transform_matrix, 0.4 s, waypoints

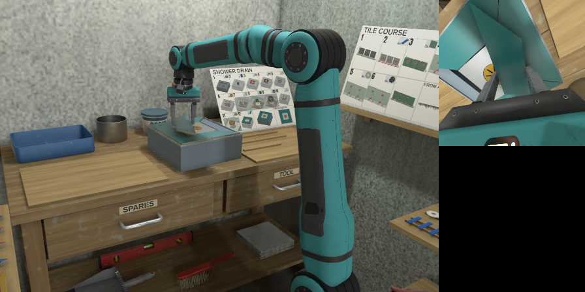R 728 70 130, 0 1 -100, 36 93 1, 59. Camera -466 682 517, 79 -51 -34, -53 -85 3
matrix: -0.935 0.356 0.001 0.728 0.356 0.935 0.008 0.070 0.002 0.007 -1.000 0.130; gripper: 0.059

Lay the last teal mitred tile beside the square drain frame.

matrix: -0.999 0.032 0.004 0.723 0.032 0.999 0.002 -0.036 -0.004 0.002 -1.000 0.129; gripper: 0.048
